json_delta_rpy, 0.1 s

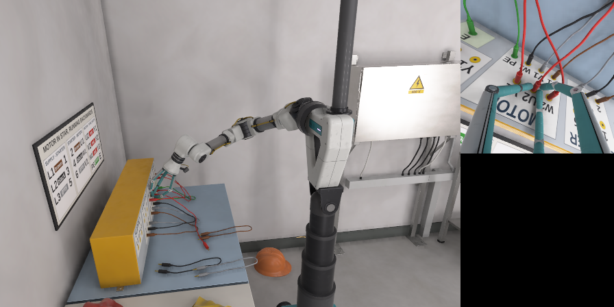R 704 -292 983, 59 0 -81, 1 100 0, 12, tips 0 -18 198, 11 6 198, -1 7 196. Base. Camera 477 1030 1675, -10 -93 -36, -99 11 -3

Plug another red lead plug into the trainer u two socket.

{"arm": {"position": {"x": -9.6, "y": 3.7, "z": 7.6}, "rotation": {"roll": -0.2, "pitch": 0.5, "yaw": 1.7}, "grip": 0.09, "index": {"index_x": 2.1, "index_y": 1.5, "index_z": 0.1}, "middle": {"middle_x": -3.6, "middle_y": 1.2, "middle_z": 0.5}}}
